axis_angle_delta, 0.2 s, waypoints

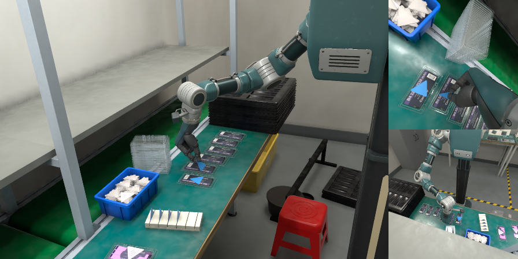R 447 25 38, -50 -1 -87, 87 -5 -50, 0, tips 15 41 124, 16 55 127, 7 44 65, -10 42 57, -22 41 52. Base. Camera 9 900 598, 41 -81 -42, -90 -42 -6

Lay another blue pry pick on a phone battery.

position: 0.0 0.0 0.0; rotation: 0.65 0.44 0.62 0.4; thumb: 0.0 -0.2 0.0; index: 0.0 0.3 -0.1; middle: 0.0 0.0 0.0; ring: 0.0 -0.1 0.1; little: 0.1 0.0 0.0
